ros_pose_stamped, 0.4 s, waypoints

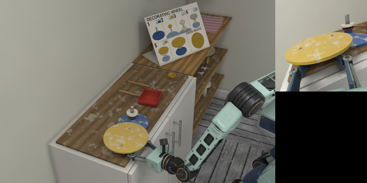R 449 540 31, 99 10 -13, 10 -99 1, 74. Camera -348 1213 1018, 61 -55 -56, -69 -72 -4
pose: {position: {x: 0.4488, y: 0.5403, z: 0.0306}, orientation: {x: -0.749, y: -0.041, z: -0.660, w: 0.031}}
gripper: {position: 0.0736}

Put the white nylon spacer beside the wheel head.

pose: {position: {x: 0.3603, y: 0.5282, z: 0.0439}, orientation: {x: -0.802, y: -0.048, z: -0.595, w: 0.028}}
